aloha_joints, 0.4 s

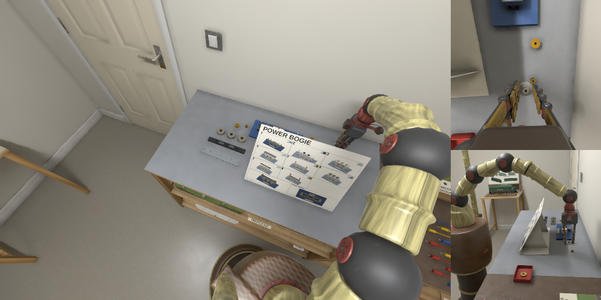R joints -12 46 18 60 0 55 -97, 768 156 82, 1 0 -100, 94 33 0, 30. Torso joints 252. Base. Camera 30 239 886, 36 34 -87, 68 -73 0
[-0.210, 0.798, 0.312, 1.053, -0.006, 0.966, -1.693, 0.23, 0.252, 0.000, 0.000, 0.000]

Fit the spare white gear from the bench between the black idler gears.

[-0.339, 0.736, 0.319, 1.098, 0.000, 0.982, -1.568, 0.16, 0.252, 0.000, 0.000, 0.000]
